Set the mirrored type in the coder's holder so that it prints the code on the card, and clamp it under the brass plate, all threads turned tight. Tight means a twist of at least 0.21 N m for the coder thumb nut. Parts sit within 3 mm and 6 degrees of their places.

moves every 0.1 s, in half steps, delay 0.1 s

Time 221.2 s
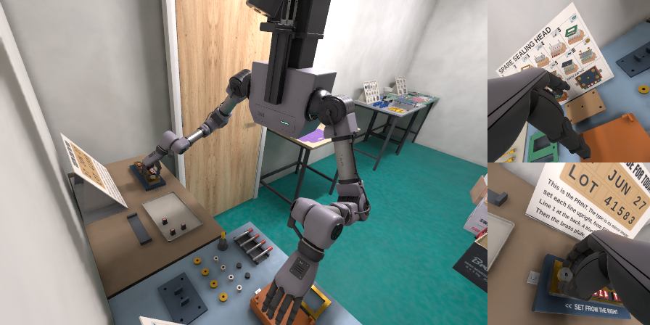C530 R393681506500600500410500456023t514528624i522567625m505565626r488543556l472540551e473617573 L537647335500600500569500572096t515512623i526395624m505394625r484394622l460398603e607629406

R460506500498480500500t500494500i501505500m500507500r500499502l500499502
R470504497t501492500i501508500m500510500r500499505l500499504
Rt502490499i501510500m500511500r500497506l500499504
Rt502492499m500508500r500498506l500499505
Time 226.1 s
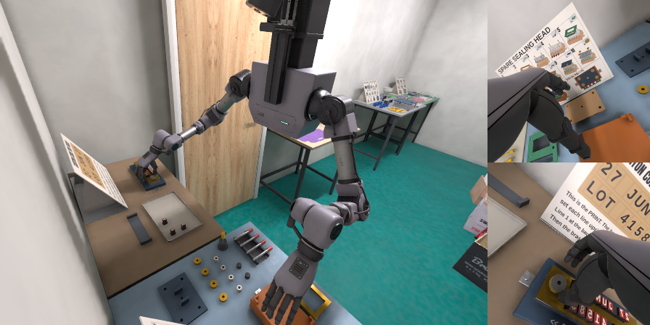C530 R388682504500600500423500436051t508513624i523579625m505579626r489540566l473538560e468616572 L537648335500600500569500572096t515512623i526395624m505394625r484394622l460398603e607629406

R499500474t506500500
R489500477t505504500
R482500484t502506500
R477498489t500509500
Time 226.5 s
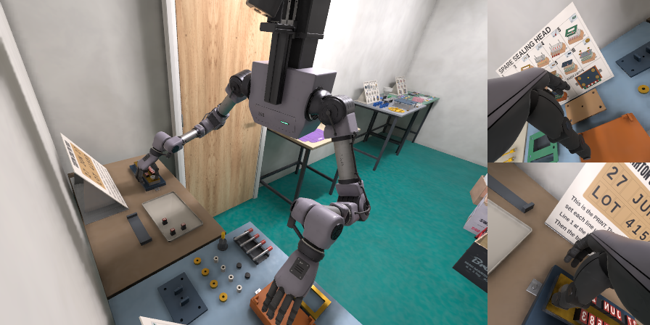C530 R389682500500600500423500436058t516506624i523579625m505579626r489540566l473538560e469620567 L537647335500600500569500572096t515512623i526395624m505394625r484394622l460398603e607629406

R472498499t499511500
R471498511t496512500
R475498523t495510500
R482498532t493507500
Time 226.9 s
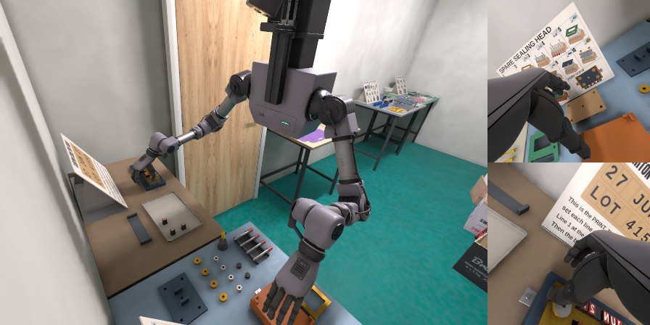C530 R385682497501600499423500437052t524512624i523579625m505579626r489540566l473538560e467621563 L537647335500600500569500572096t515512623i526395624m505394625r484394622l460398603e608629406

R498502534t491500500
R511504529t491496500
R522504523t492492500
R526504515t496489500
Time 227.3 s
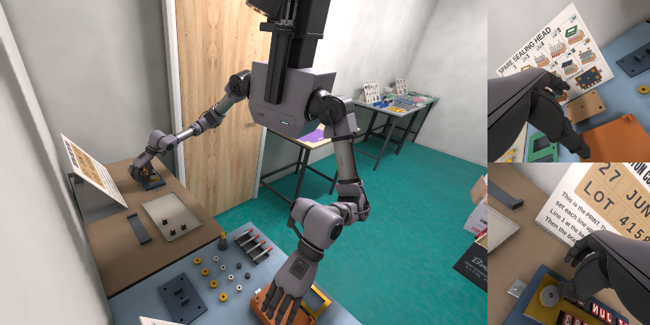C530 R383681503500600500423500436039t514525623i523579625m505579626r489540566l473538560e465617568 L536647335500600500569500572096t515512623i526395624m505394625r484394622l460398603e607629406

R521504508t500487501
Rt503488501
Rt505492501
Rt505496500
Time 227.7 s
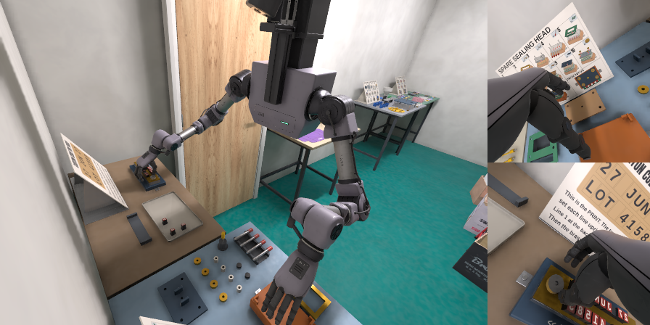C530 R387682505500600500423500436051t509513624i523579625m505579626r489540566l473538560e467615571 L537647335500600500569500572096t515512623i526395624m505394625r484394622l460398603e607629406

R502500500t504499500
R511500495t504501500
R517500490t503503501
R516502482t503504501
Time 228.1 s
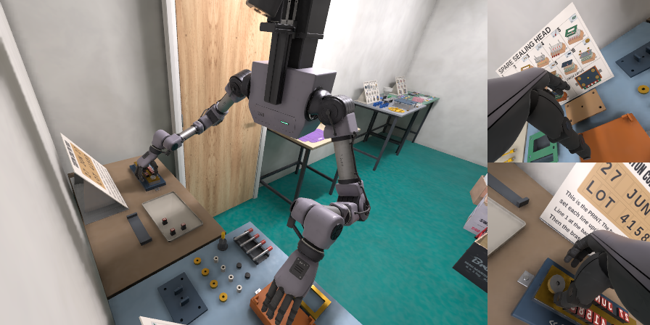C530 R387682505500600500423500436055t514509624i523579625m505579626r489540566l473538560e467615572 L537647335500600500569500572096t515512623i526395624m505394625r484394622l460398603e607629406

R509500475t502505500
R499500474t501505500
R491498477t501507500
R480498482t501509500
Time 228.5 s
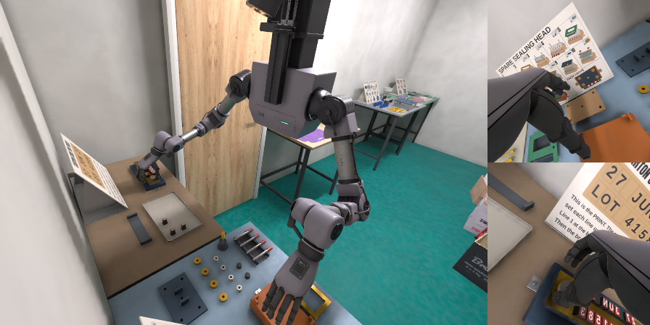C530 R390682501500600500423500436056t516508625i523579625m505579626r489540566l473538560e469619568 L537647335500600500569500572096t515512623i526395624m505394625r484394622l460398603e607629406

R473498489t500510499
R470498499t498511499
R471498511t496509499
R477498524t494504500
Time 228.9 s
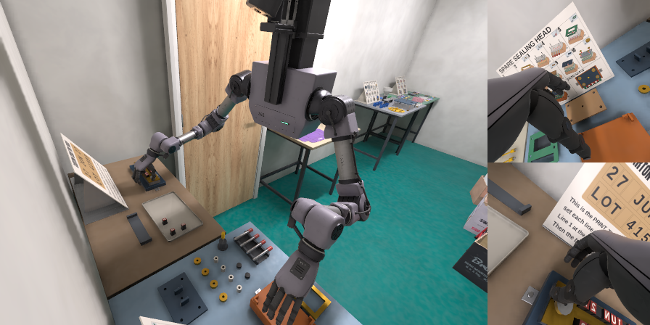C530 R386682497500600499423500436048t521516624i523579625m505579626r489540566l473538560e467621564 L537647335500600500569500572096t515512623i526395624m505394625r484394622l460398603e607629406

R487500529t493500500
R501502530t494496500
R509502527t496493500
R520502518t498491501
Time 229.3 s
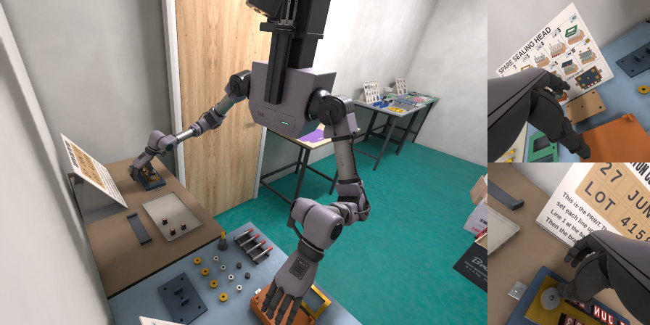C530 R383682501500600500423500436041t515523624i523579625m505579626r489540566l473538560e465618567 L537647335500600500569500572096t515512623i526395624m505394625r484394622l460398603e607629406

R527502511t500489501
R528504501t502488501
R527504491t505490501
R520502480t506494501
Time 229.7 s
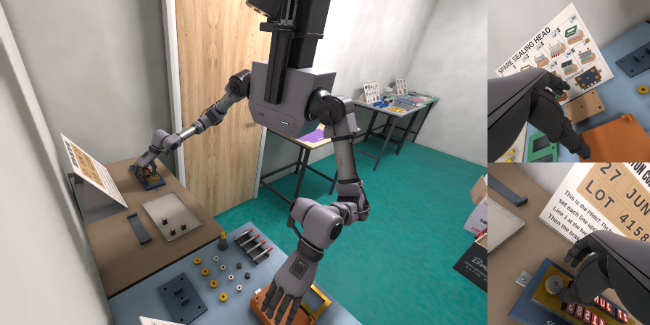C530 R386682505500600500423500436047t509518624i523579625m505579626r489540566l473538560e467615571 L536647335500600500569500572096t515512623i526395624m505394625r484394622l460398603e607629406

R513500473t506498501
R499498474t504501500
R491500477t503504500
R482500484t501506500
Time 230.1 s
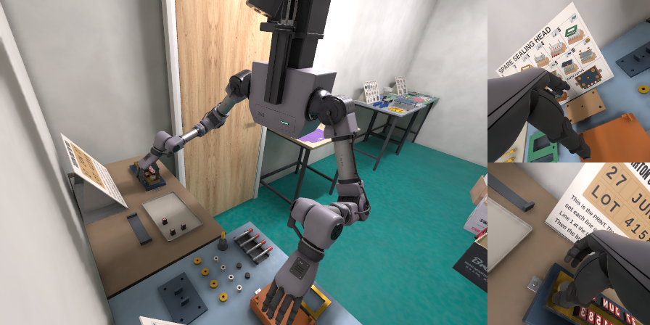C530 R390682500500600500423500436057t516507625i523579625m505579626r489540566l473538560e469619568 L537647335500600500569500572096t515512623i526395624m505394625r484394622l460398603e607629406

R477498489t500508500
R472498499t498510500
R471498511t496511499
R475498523t495510499
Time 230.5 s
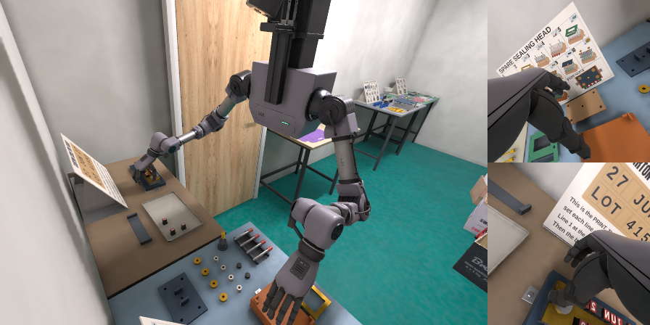C530 R387682498500600500423500436056t521508625i523579625m505579626r489540566l473538560e468621564 L537647335500600500569500572096t515512623i526395624m505394625r484394622l460398603e607629406

R480498532t490508499
R494500534t491500500
R511502529t491496500
R522504523t494492501
